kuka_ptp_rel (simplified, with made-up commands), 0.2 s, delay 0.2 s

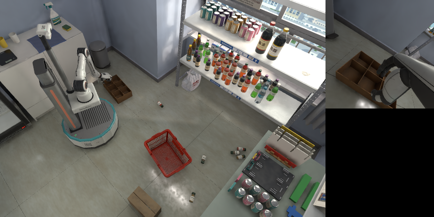R joints -64 60 110 67 -35 0, 366 459 274, -2 5 -100, 97 24 -1, 61, tips 22 26 176, 33 107 178, 9 108 178, -14 57 94, -30 56 85. Torso joints 201. Base. Camera 158 -1621 2333, 27 52 -81, 89 -45 1

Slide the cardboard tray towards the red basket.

PTP_REL {A1 0.13, A2 4.97, A3 -3.91, A4 0.27, A5 -0.57, A6 0.30}
GRIP(60.8)
